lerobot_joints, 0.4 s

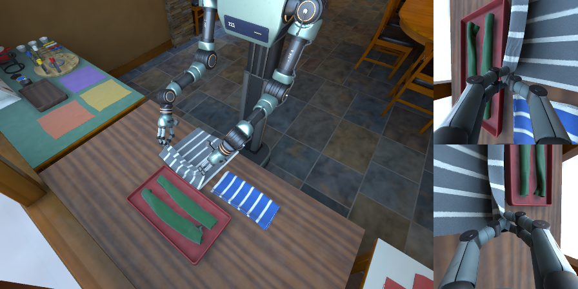R joints 12 -6 75 19 -55 -13, 605 -107 877, 52 36 -77, 83 0 56, 0, tips 0 -4 142, 12 4 144, -12 7 144. L joints 13 -2 74 23 -55 -15, 612 141 878, 53 -35 -77, -82 0 -57, 0, tips 0 2 145, 12 -1 147, -12 -1 146. Torso joints 861. Base. Camera 976 508 1724, -49 -38 -78, -62 79 0
{"right_j1.pos": 12.2, "right_j2.pos": -6.2, "right_j3.pos": 74.9, "right_j4.pos": 18.7, "right_j5.pos": -54.9, "right_j6.pos": -13.4, "right_grip.pos": 0, "right_thumb_x.pos": 0.0, "right_thumb_y.pos": -4.4, "right_thumb_z.pos": 141.9, "right_index_x.pos": 11.5, "right_index_y.pos": 4.1, "right_index_z.pos": 144.2, "right_middle_x.pos": -11.5, "right_middle_y.pos": 6.7, "right_middle_z.pos": 144.5, "left_j1.pos": 13.2, "left_j2.pos": -1.8, "left_j3.pos": 74.0, "left_j4.pos": 23.2, "left_j5.pos": -55.2, "left_j6.pos": -14.5, "left_grip.pos": 0, "left_thumb_x.pos": 0.0, "left_thumb_y.pos": 2.4, "left_thumb_z.pos": 144.7, "left_index_x.pos": 11.5, "left_index_y.pos": -1.3, "left_index_z.pos": 146.7, "left_middle_x.pos": -11.5, "left_middle_y.pos": -0.6, "left_middle_z.pos": 146.2, "t1.pos": 861.2, "forward.pos": 0.0, "left.pos": 0.0, "turn_left.pos": 0.0}

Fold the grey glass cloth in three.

{"right_j1.pos": 7.6, "right_j2.pos": -6.7, "right_j3.pos": 79.0, "right_j4.pos": 18.6, "right_j5.pos": -54.2, "right_j6.pos": -14.3, "right_grip.pos": 0, "right_thumb_x.pos": 0.0, "right_thumb_y.pos": 8.6, "right_thumb_z.pos": 134.9, "right_index_x.pos": 11.5, "right_index_y.pos": -5.2, "right_index_z.pos": 139.2, "right_middle_x.pos": -11.5, "right_middle_y.pos": -4.9, "right_middle_z.pos": 139.2, "left_j1.pos": 8.4, "left_j2.pos": -1.7, "left_j3.pos": 78.5, "left_j4.pos": 23.8, "left_j5.pos": -54.3, "left_j6.pos": -15.3, "left_grip.pos": 0, "left_thumb_x.pos": 0.0, "left_thumb_y.pos": -17.2, "left_thumb_z.pos": 132.5, "left_index_x.pos": 11.5, "left_index_y.pos": 15.4, "left_index_z.pos": 137.5, "left_middle_x.pos": -11.5, "left_middle_y.pos": 14.5, "left_middle_z.pos": 137.9, "t1.pos": 861.2, "forward.pos": 0.0, "left.pos": 0.0, "turn_left.pos": 0.0}
